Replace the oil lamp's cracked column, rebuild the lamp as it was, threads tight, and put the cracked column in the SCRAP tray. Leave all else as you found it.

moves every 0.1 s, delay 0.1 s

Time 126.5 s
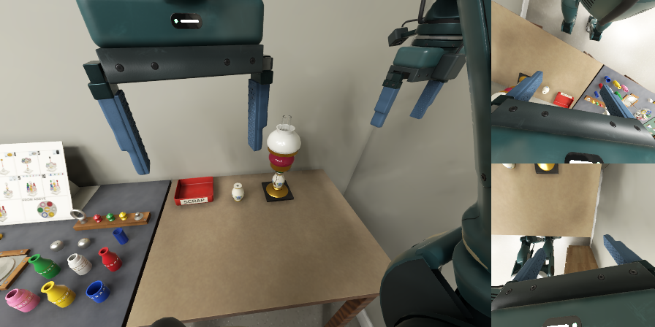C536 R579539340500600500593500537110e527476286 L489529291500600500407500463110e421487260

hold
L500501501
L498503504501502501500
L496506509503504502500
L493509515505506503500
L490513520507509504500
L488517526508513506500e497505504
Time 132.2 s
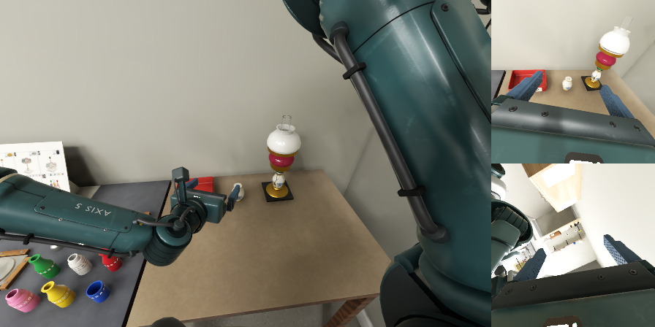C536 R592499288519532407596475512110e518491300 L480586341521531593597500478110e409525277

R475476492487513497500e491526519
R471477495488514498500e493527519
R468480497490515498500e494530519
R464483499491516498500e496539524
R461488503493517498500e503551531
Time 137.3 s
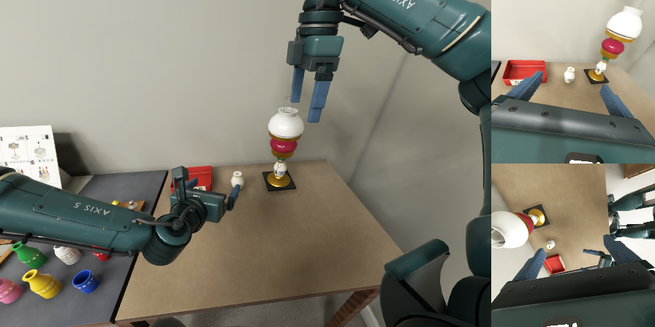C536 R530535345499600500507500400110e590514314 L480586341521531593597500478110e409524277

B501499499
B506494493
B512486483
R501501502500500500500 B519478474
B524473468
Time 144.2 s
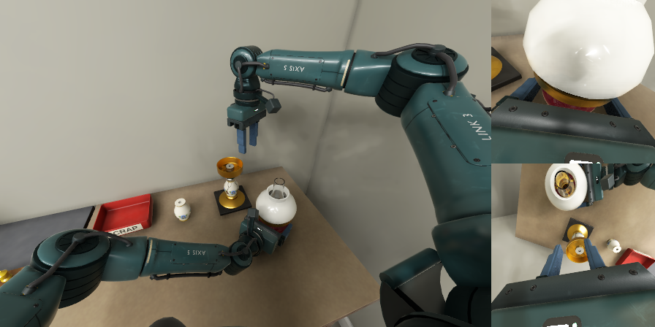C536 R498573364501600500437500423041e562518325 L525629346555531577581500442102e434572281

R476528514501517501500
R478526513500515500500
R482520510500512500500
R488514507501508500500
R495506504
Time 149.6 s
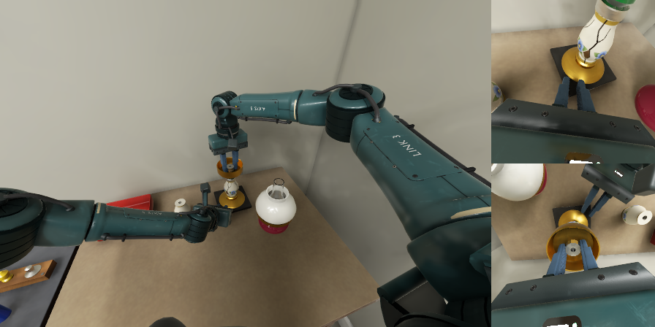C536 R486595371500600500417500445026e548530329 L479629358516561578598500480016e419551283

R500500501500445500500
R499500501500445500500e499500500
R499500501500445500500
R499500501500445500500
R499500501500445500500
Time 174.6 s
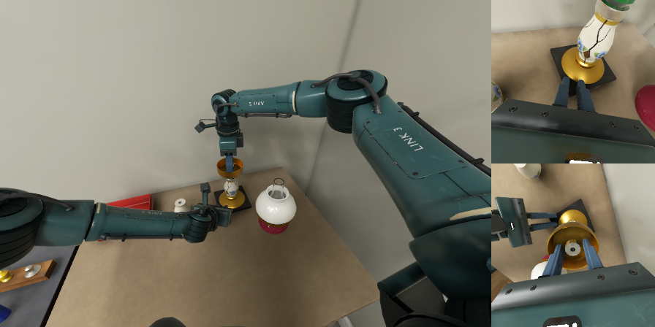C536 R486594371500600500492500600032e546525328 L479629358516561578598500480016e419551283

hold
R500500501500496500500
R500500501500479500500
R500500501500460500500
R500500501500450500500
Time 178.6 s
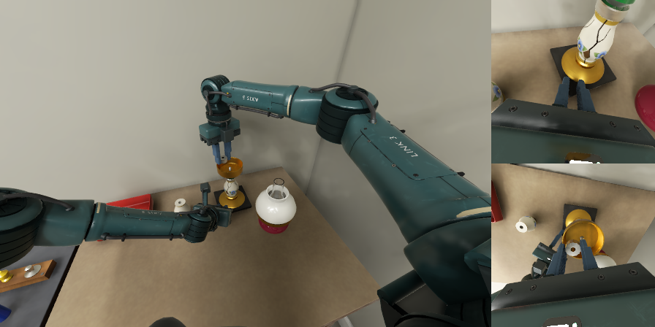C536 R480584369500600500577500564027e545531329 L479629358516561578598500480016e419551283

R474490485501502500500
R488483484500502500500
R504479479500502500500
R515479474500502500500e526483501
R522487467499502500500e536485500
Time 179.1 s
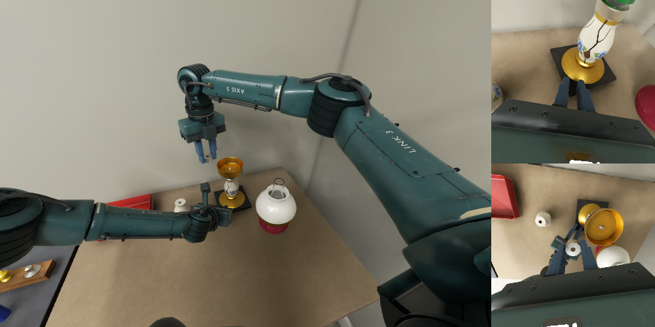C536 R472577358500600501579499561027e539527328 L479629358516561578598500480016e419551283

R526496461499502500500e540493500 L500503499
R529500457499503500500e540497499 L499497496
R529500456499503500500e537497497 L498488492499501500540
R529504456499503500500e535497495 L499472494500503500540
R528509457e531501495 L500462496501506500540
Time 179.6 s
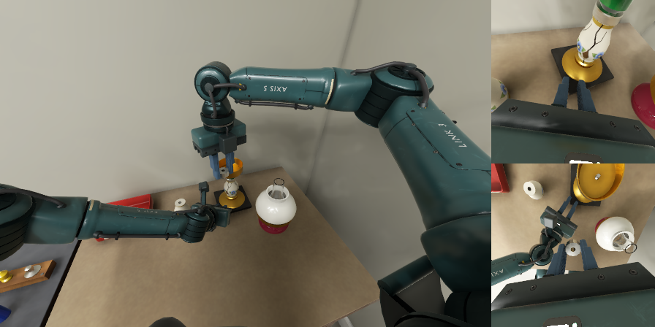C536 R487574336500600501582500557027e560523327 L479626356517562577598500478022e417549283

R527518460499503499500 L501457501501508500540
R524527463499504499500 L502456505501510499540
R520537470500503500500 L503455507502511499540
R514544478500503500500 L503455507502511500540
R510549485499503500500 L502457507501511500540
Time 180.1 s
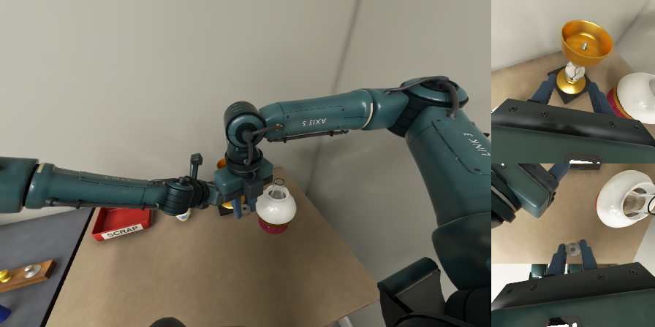C536 R500588317500600501585500553027e574527325 L480602358531559575593500462067e412530280

R506551491500502500500e501521503 L502461506501510499535
R504552494500502500500e497521503 L501470505501507499500
R504551494500502500500 L501480503501505500500
R503547495500502500500 L501490502
R502542497
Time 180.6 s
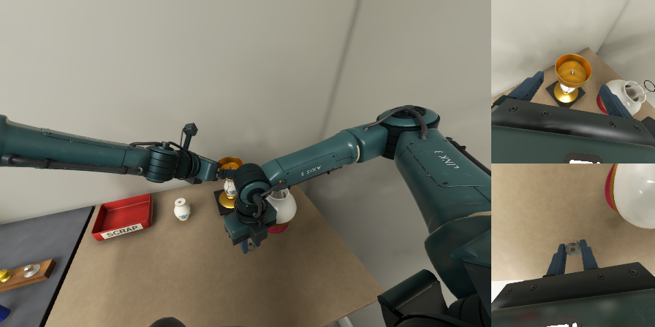C536 R503616312500600500587500549027e574539327 L480584360541558571586500449106e414513275

R501535498500501500500
R501528499
R501519500
R500512501
R500505500
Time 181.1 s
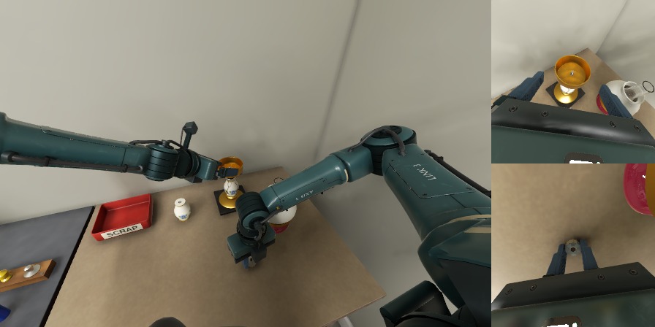C536 R504632311500600500588500548027e572549327 L480584360541558571586500449106e414512275

R500502500
hold
hold
R500501500 L503505505
R500501500500500500514 L506510511
L509515516
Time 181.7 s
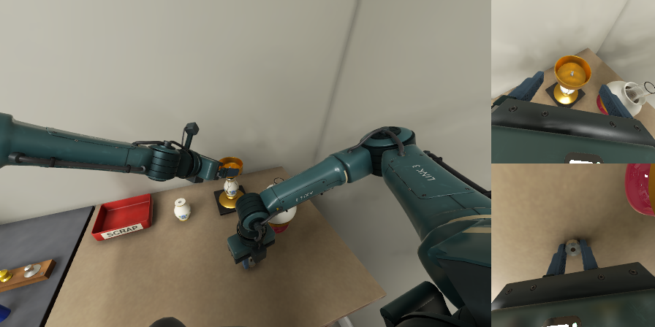C536 R504632311500600500588500548027e572549327 L481586362541558571586500450106e415513276

R500500500 L510517519500500499500
L511515518
L509513516
L507509512
L505506508
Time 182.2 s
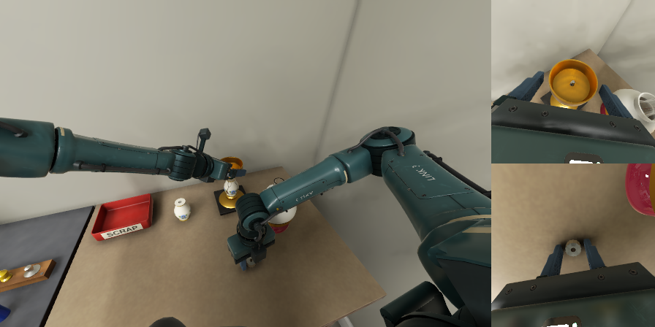C536 R503632311500600500588500548041e571549327 L486594371542557571586499449106e423521282

L502503504
L501501501
hold
L500500499500500500472
hold
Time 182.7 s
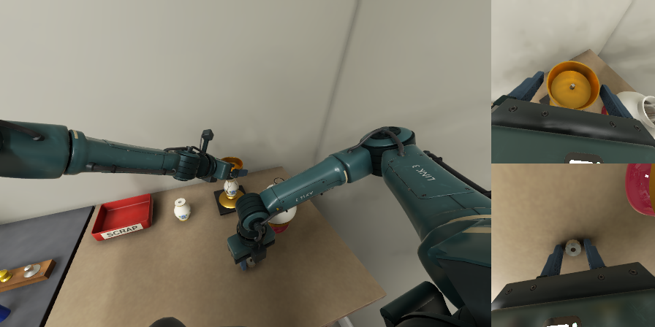C536 R503632311500600500588500548041e571549327 L487595372542557571586499449106e426523283

hold
hold
hold
hold
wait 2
L500489500
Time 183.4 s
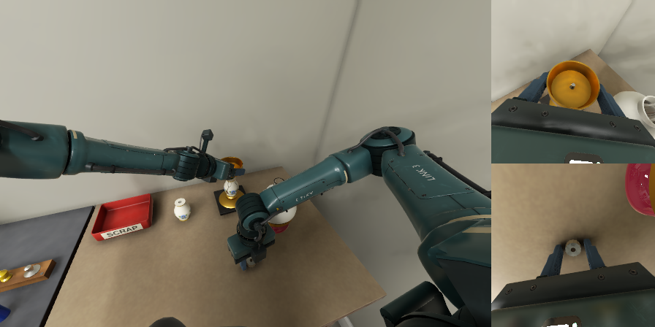C536 R504632311500600500588500548041e572549327 L487595372542557571586499449087e426523283

R500498500 L499478500
R500489500 L495473498
R499479503500500500509 L488477495500499500500
R496470512500501500500 L474487491500498500500
R493465523500503500500e502478500 L462499486500498500500
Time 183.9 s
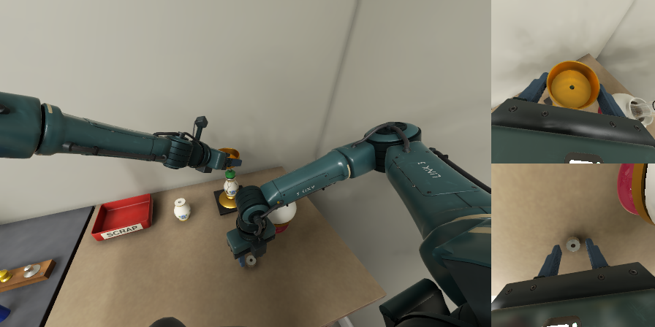C536 R503624314500600500588500547050e573545327 L481584370540557571587500451087e423512279

R490464532500503500500 L455507481500497500500
R489466538500503500500 L454512478500496500500
R488469541500504500500 L460518473500496500500
R488471542500504500500 L469524469500496500500
R487473544500503500500 L485529466500495500500
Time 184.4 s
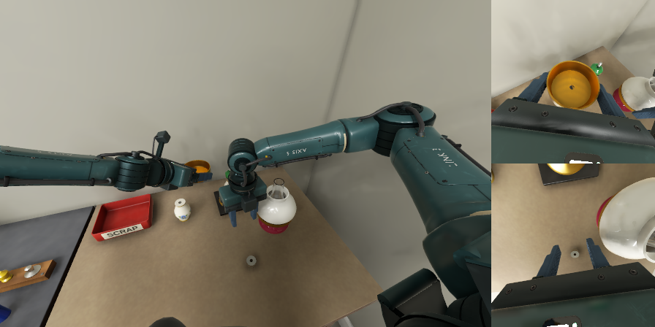C536 R497608332500600500591500542050e571538327 L461591358536557574590500456087e403517270

R487475545500503500500 L502533465500495500500
R487477546500504500500 L517534467500495500500
R487479546501504500500 L526534469500496500500
R487481546501504500500e473492502 L532533471500497500500
R488484544501503500500 L533532473500497500500
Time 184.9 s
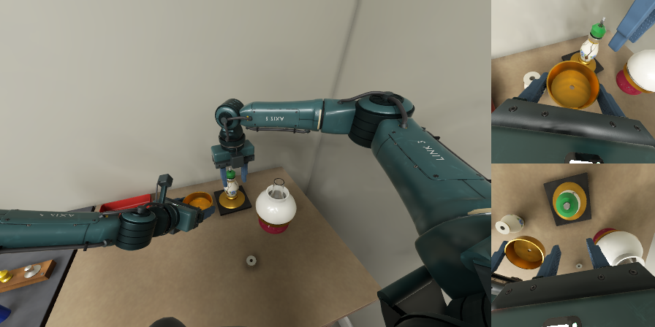C536 R490595357500600499593500536050e561534329 L467609340529557577593500464087e393537268

R490488536501503500500 L529532476500497500500
R493494525 L524532480500498499500
R496497513 L516531487
R499499504 L508528494500499500500
L502520498
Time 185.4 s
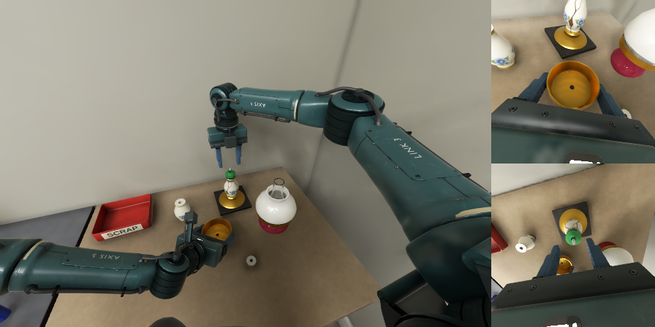C536 R486590371500600500595500532050e548533330 L480628330526557578595499468087e402559273

L500513499
hold
L500502499
hold
hold
R500510501 L500501500499500500519
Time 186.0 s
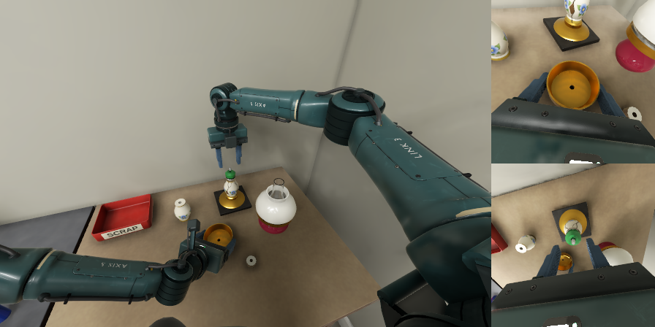C536 R486590371500600500595500532050e549533330 L480631330526557578595499469087e402561272

R501521501
R500528501
R500529500
R500523500
R500515500
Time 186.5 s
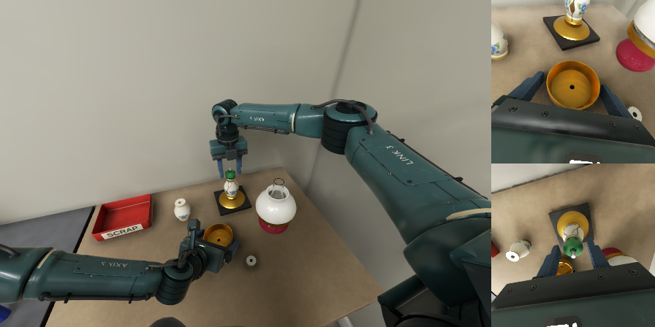C536 R486603371500600500595500532050e548539330 L480631330526558577595499469106e402561273

R500507500
hold
R500500500
R500500500500501500477
hold
hold
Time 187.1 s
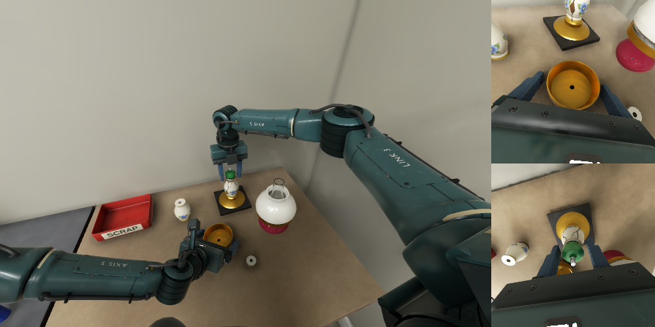C536 R486605371500600500595500532043e548540330 L480631330526558577595499469106e402561273

hold
hold
hold
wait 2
R500489500 L497494492
R500477500 L495487484500500500469
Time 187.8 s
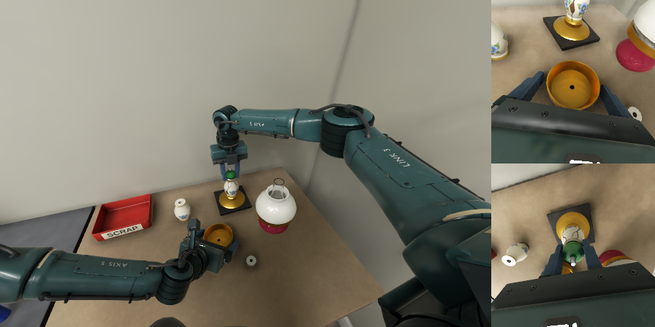C536 R486605371500600500595500532035e548540330 L480631329526558577595499469106e402561273

R500464500 L494483483500499501500
R500458502 L495482489498498501500
R499464510 L500482505496496501500
R497477519 L505482522494494501500
R497490527 L508483532492493501500
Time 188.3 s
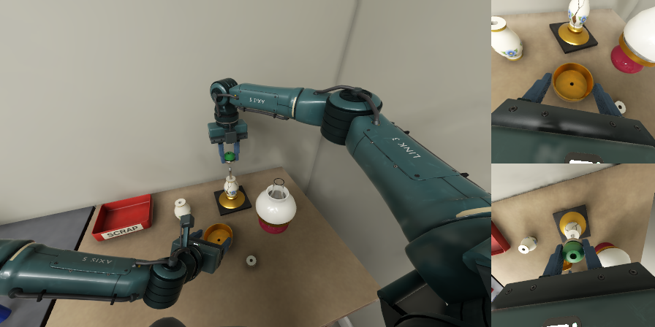C536 R486586376500600500595500531035e544532329 L478621328521562576597499474075e401552274

R497498532 L509482535491492501500
R502508527 L510481538490491502500
R510517517 L511480541489491502500
R520527506 L512479542490491501500
R527535496 L511479541490491501500
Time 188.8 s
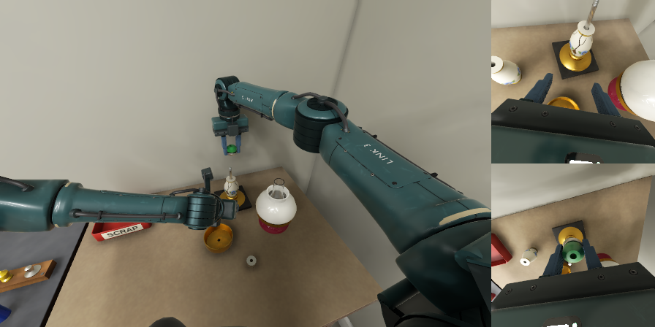C536 R488590387501600500595500531035e534535328 L483611347508574566599499489075e414541282

R530540496 L510482534491492501500
R530542502499500501500 L507487525493494501500
R528541510 L503493514
R525539518 L501497505499499500500
R520532519 L500499501500499500500
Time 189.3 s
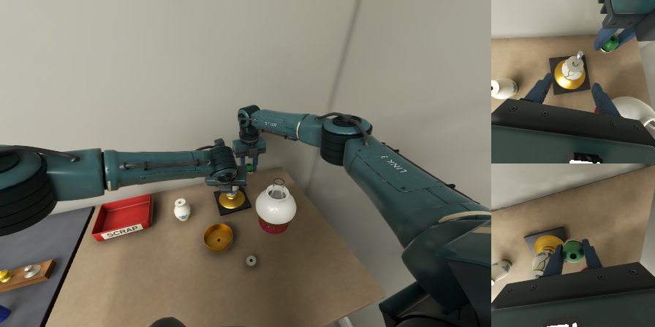C536 R505614390499600499595501532035e548547330 L487604361500582557600500500075e429537286

R514523515
R508513509
R502505504
R500500501
hold
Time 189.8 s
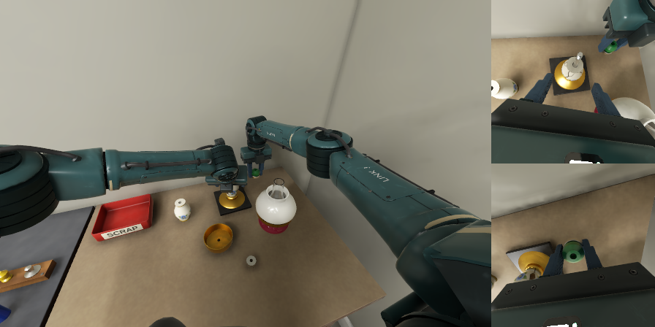C536 R509621394500600499595501532035e543552329 L487604362500582557600500500075e430537287

hold
L499506504
L498514509
L499521514
L500525517
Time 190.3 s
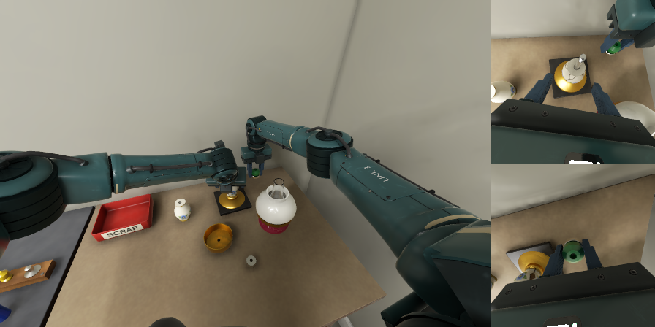C536 R509621394500600499595500532035e543552329 L486608364500582557600500501075e431539287

L499523516
L500516511
L500509506
hold
hold
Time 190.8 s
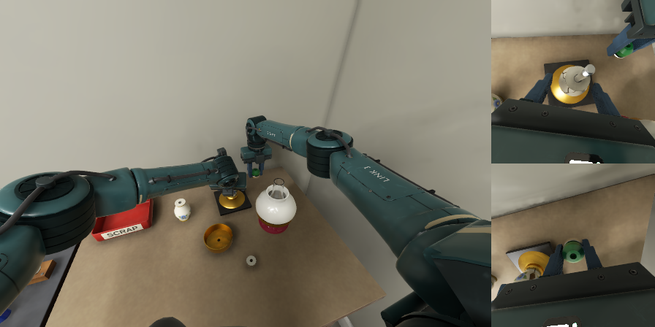C536 R509621394500600499595500532035e543552329 L486617370500582557600500500075e437548288

L500500500500500500469
hold
hold
hold
hold
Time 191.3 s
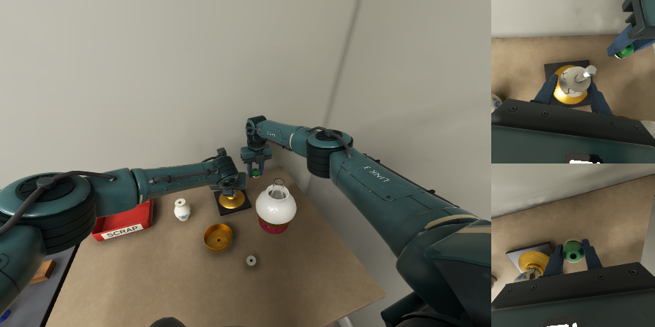C536 R509621394500600499595500532035e543552329 L486617371500582557600500500054e437548288

hold
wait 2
L500488500
L500475500e496482500
L500460500e494474499
L500451499e493473499
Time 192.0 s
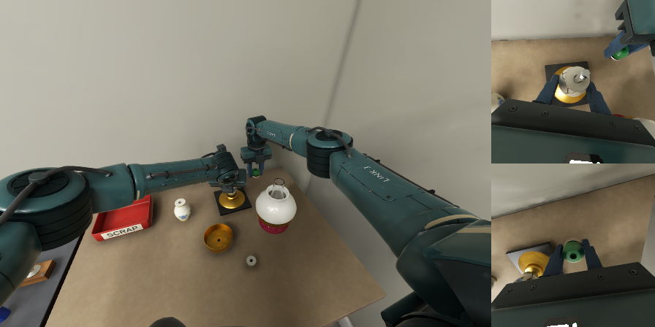C536 R509621394500600499595500532035e543552329 L486610370500582557600500500053e435542288

L500445500e495471498
L500445500e497471497
L498453499e495476496
L494465498e494482497
L484483496500499500500e486487495
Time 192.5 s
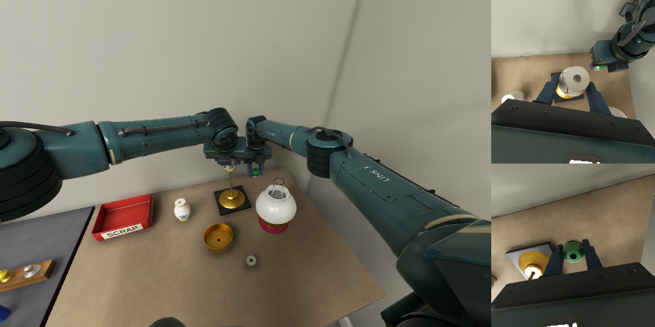C536 R509621394500600499595500532035e543552329 L486585370500582557600500500053e433530286

L474498494501497500500e477494494
L463510492501496500500e468501492
L454517490500496500500e463504490
L451521489500495500500e462505487
L450521488500495500500e464505486
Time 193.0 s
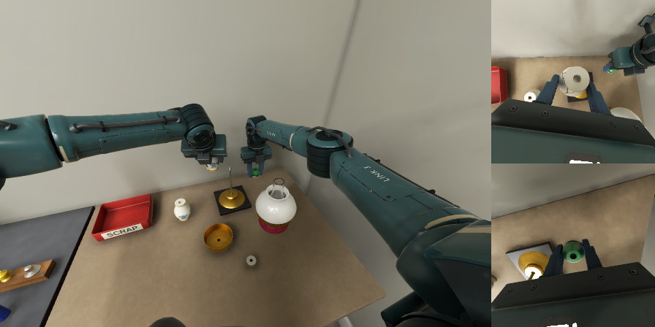C536 R509621394500600499595501532035e543552329 L470585367497582557600500506053e419527282

L451520488500495500500
L450520488500495500500
L451521488500495500500
L450520489500495500500
L451520489500495500500
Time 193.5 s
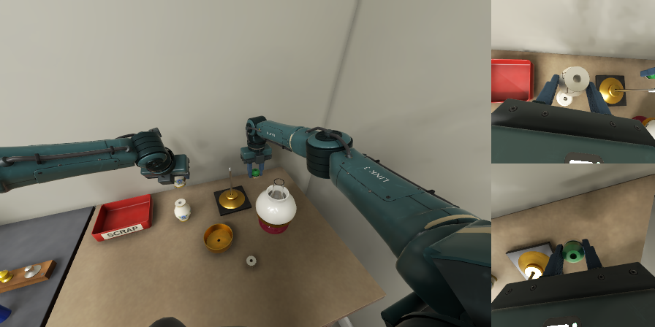C536 R509622394500600499595501532035e543552329 L440598359491582557599500516053e397533271

L451520488500495501500e477507481
L451520488500495501500e480506482
L450519489500495500500e480507480
L451520489500495500500
L454518489500495500500
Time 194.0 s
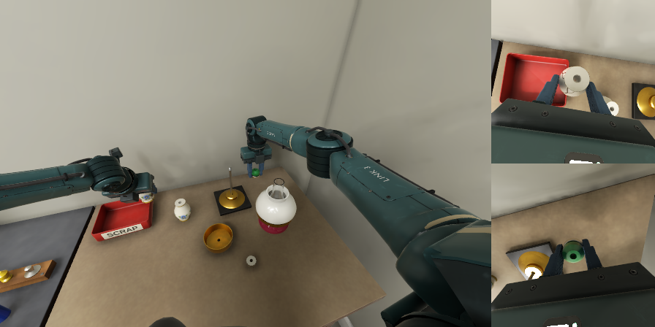C536 R509621394500600499595500532035e543552329 L415608354486582556597500524053e387536262

L464514491500496500500
L475510494
L488505497500499500500
hold
L500498500
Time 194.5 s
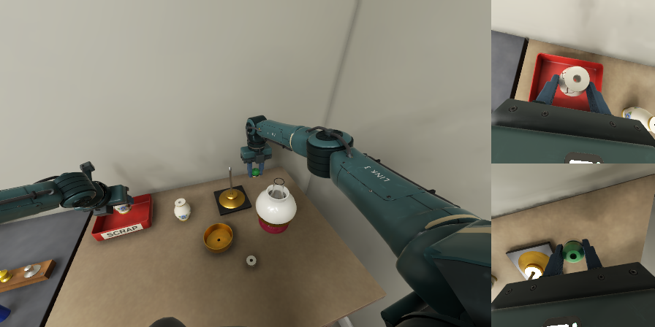C536 R509621394500600499595500532035e543552329 L398616349483582555595500530053e382540255

hold
hold
hold
L501507500
L500516500
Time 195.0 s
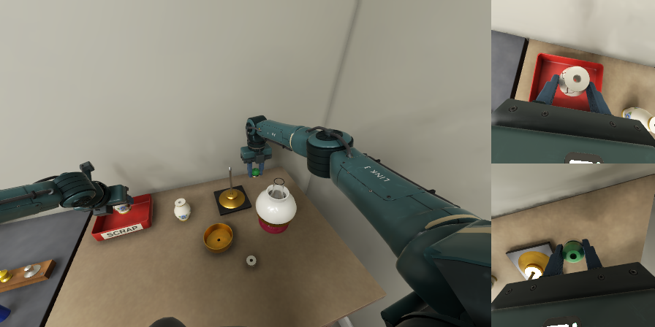C536 R509621394500600499595500532035e543552329 L398615350483582555595500530053e382540255

L500520499
L500517500
L500513500
L500509500
L500504500
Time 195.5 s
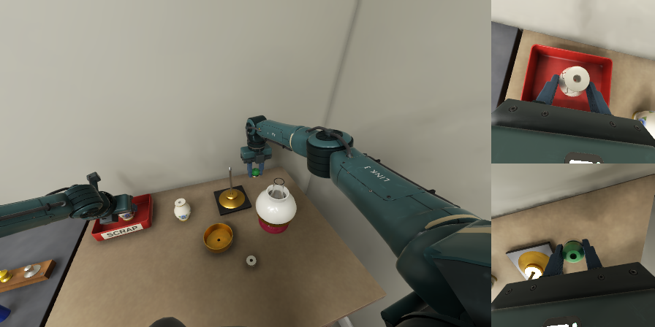C536 R509621394500600499595500532035e543552329 L398625350483582555595500530053e383546257

hold
hold
L500502499500500500523
hold
hold
L500500500
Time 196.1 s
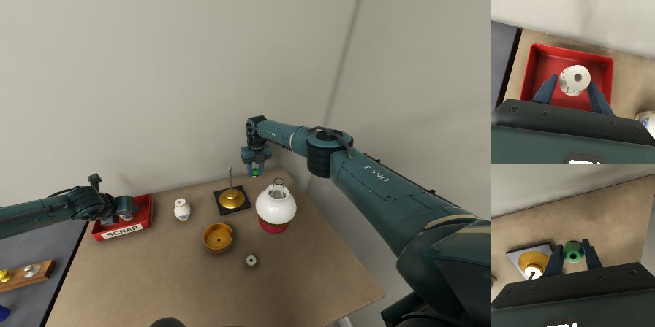C536 R509621394500600499595500532035e543552329 L398625349483582555595500530063e383546257

hold
hold
L501496497
L502489493
L506482488
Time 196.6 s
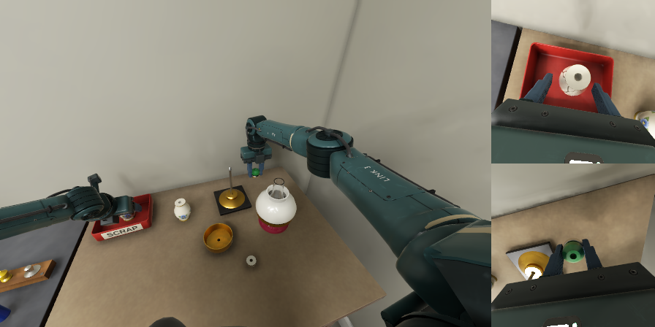C536 R509621394500600499595500532035e543552329 L398625349483582555595500530076e383546257

Re500501500 L512478483500502500500e492484488
L520482480500505500500
L530489481500508500500
L539495483500511500500
L545496487500512500500
